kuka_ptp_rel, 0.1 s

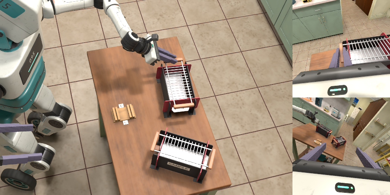R joints -2 77 77 114 -64 93 -18, 337 -390 1267, 81 47 -35, 58 -75 32, 128. L joints 85 39 -81 92 -144 84 77, 684 277 978, 72 32 -62, 40 -91 0, 14. Torso joints 298. Camera 757 -873 2529, -8 51 -86, 97 25 6

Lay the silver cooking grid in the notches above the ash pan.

L: PTP_REL {A1 -0.08, A2 0.03, A3 -0.04, A4 0.00, A5 -0.05, A6 -0.09, A7 0.05}
L: GRIP(0.0)
